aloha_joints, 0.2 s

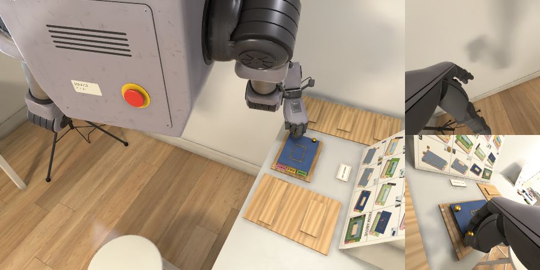R joints 30 0 38 -15 -102 156, 436 -340 784, 0 0 -100, -90 -43 0, 9, tips 15 32 124, 21 57 125, 5 56 125, -12 43 56, -28 40 51. L joints 0 21 100 19 -62 4, 487 386 893, 0 0 -100, -100 0 0, 96, tips 15 12 123, 26 -105 124, 5 -106 125, -16 -106 122, -40 -102 103. Torso joints 644. Base. Camera -405 -270 1619, 65 23 -73, 29 -96 -5
[-0.004, 0.368, 1.742, 0.331, -1.079, 0.070, 1.00, 0.015, 0.012, 0.123, 0.026, -0.105, 0.124, 0.005, -0.106, 0.125, -0.016, -0.106, 0.122, -0.040, -0.102, 0.103, 0.530, -0.002, 0.669, -0.266, -1.789, 2.722, 0.09, 0.015, 0.032, 0.124, 0.021, 0.057, 0.125, 0.005, 0.056, 0.125, -0.012, 0.043, 0.056, -0.028, 0.040, 0.051, 0.644, 0.000, 0.000, 0.000]

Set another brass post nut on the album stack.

[-0.003, 0.368, 1.741, 0.331, -1.080, 0.070, 1.00, 0.015, 0.012, 0.123, 0.026, -0.105, 0.124, 0.005, -0.106, 0.125, -0.016, -0.106, 0.122, -0.040, -0.102, 0.103, 0.533, -0.004, 0.665, -0.271, -1.787, 2.715, 0.10, 0.014, 0.031, 0.124, 0.021, 0.057, 0.125, 0.005, 0.056, 0.125, -0.012, 0.043, 0.056, -0.027, 0.040, 0.052, 0.644, 0.000, 0.000, 0.000]
